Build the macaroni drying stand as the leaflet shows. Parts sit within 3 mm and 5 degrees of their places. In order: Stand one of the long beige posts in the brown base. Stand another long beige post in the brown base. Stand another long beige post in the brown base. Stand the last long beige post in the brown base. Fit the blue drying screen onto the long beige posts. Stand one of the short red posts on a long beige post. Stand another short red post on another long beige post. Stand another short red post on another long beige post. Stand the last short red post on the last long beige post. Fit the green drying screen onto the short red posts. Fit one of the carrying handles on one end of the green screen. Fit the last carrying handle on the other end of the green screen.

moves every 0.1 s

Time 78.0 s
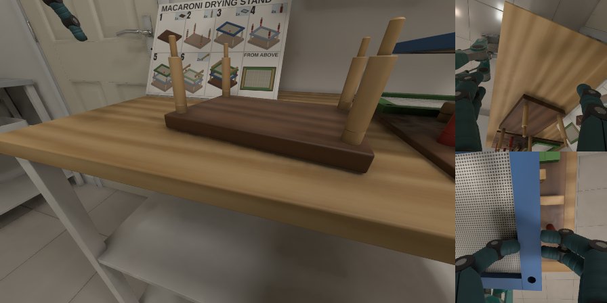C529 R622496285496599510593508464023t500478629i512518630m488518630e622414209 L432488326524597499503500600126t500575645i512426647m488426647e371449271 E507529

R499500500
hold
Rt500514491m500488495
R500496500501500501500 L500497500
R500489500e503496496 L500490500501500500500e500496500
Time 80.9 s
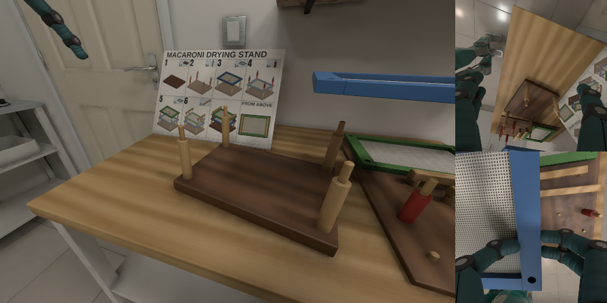C529 R591508289496599511591508460023t500479629i512518630m488518630e634470223 L431495323524597499503500600126t500575645i512426647m488426647e376463266 E507529

R454506510501502501500
R454506510501502501500
R453506510500502501500e480502536
R454506510500502501500e477499536
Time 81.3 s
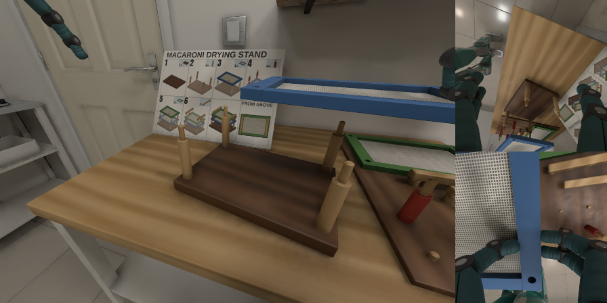C529 R570512293496599511590508457023t500479629i512518630m488518630e626475240 L431495323524597499503500600126t500575645i512426647m488426647e376463266 E507529

R454505510501502501500e475504535 L499500500
R456507509501502501500e475501532
R460506508501502501500e475497528
R466506507501502501500e477500523
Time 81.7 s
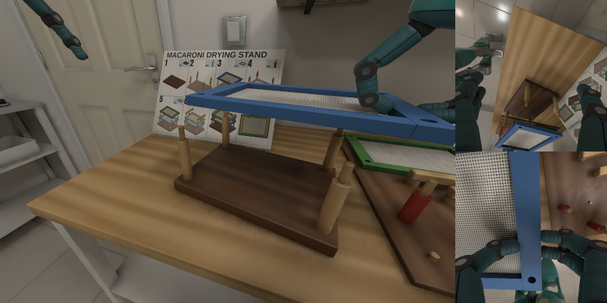C529 R552515298497599512588508454023t500479629i512518630m488518630e616475255 L431496323524597499503500600126t500575645i512426647m488426647e376463266 E507529

R472507505
R480507504
R488506503
R495504501
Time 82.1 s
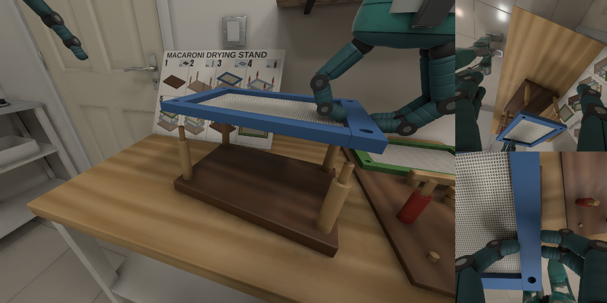C529 R542518300497599512588509453023t500479629i512518630m488518630e609477261 L431496323524597499503500600126t500575645i512426647m488426647e376464266 E507529

R499501500501501500500
hold
Rt500515490i500489496m500489496
hold
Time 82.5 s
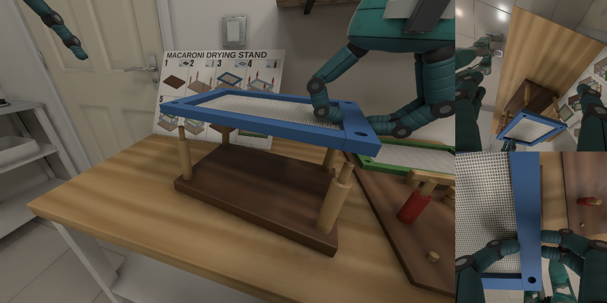C529 R542519300497599512587508452023t500479629i512518630m488518630e609478261 L431496323524597499503500600126t500575645i512426647m488426647e376464266 E507529

R501503500500500500500
R501507501
R501509501499501499500
R501508500
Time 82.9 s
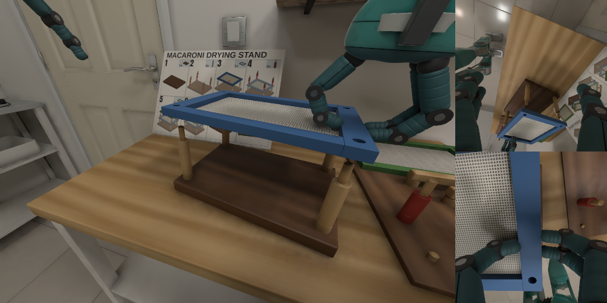C529 R542521300498599512587508452023t500479629i512518631m488519631e608479261 L431496323524597499503500600126t500575645i512426647m488426647e376464266 E507529

R501504500
hold
hold
hold
